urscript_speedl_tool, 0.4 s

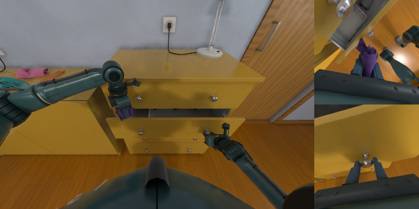R 303 554 337, 1 64 77, 100 -1 0, 34. L -147 369 329, 0 100 0, 51 0 -86, 17. Base. Head 0 43. Camera 628, 0 68 73, 100 0 0

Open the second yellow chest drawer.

speedl(in_tool([-0.072, 0.000, -0.086, 0.00, 0.00, 0.00]), a=5) # right
rq_move(255) # right
speedl(in_tool([0.000, 0.000, 0.000, 0.00, 0.00, 0.00]), a=5) # left
rq_move(221) # left
set_base([0.000, 0.000, 0.000])
set_head([0.00, 0.00])
